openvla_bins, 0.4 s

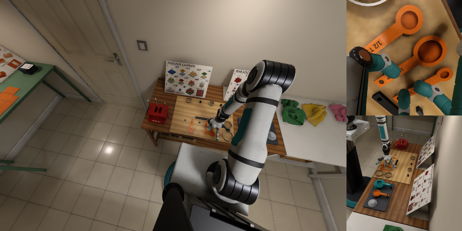R 338 101 987, 0 47 88, -98 -16 9, 28, tips 0 -22 132, 112 -36 130, 13 17 132, -13 18 132, -113 -36 129. Base. Camera 963, 0 -47 -88

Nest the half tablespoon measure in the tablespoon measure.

129 130 132 128 128 128 46 128 128 128 128 128 128 128 128 128 128 128 128 128 128 128 128 128 128
